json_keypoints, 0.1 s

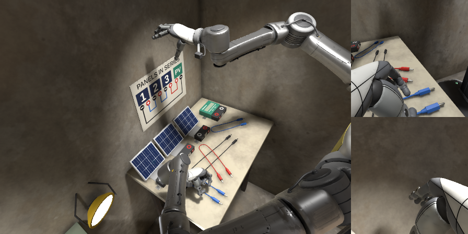R 787 162 594, 73 17 -66, 61 28 74, 104, tips 9 -10 133, 25 112 135, 7 113 135, -11 113 131. L 432 290 56, -46 -9 -88, -18 98 0, 14, tips 16 -30 122, 18 -72 124, 7 -47 80, -11 -44 71. Base. Camera 124 628 915, 61 -43 -66, -64 -76 -10
{"right": {"points": [700.0, 141.7, 673.9, 749.7, 145.0, 548.4, 825.1, 179.8, 640.1], "thumb": [8.8, -10.0, 133.1], "index": [24.9, 112.3, 134.9], "middle": [6.5, 112.7, 135.3], "ring": [-11.4, 113.1, 131.3]}, "left": {"points": [487.6, 300.2, 162.1, 429.0, 306.2, 56.2, 435.1, 273.2, 56.3], "thumb": [16.3, -30.0, 121.8], "index": [17.6, -72.1, 123.9], "middle": [6.6, -47.2, 80.3], "ring": [-10.9, -43.6, 71.1]}, "base": [0.0, 0.0, 0.000]}

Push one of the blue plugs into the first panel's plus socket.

{"right": {"points": [700.0, 141.9, 674.1, 749.6, 145.2, 548.6, 825.1, 179.9, 640.2], "thumb": [8.8, -9.9, 133.1], "index": [24.9, 112.2, 134.9], "ring": [-11.4, 113.0, 131.4]}, "left": {"points": [467.7, 295.5, 130.1, 409.5, 301.4, 24.1, 415.5, 268.6, 24.2], "thumb": [16.5, -29.7, 121.9], "index": [17.9, -71.4, 123.1], "middle": [6.5, -47.7, 80.0], "ring": [-10.2, -43.5, 70.6]}}
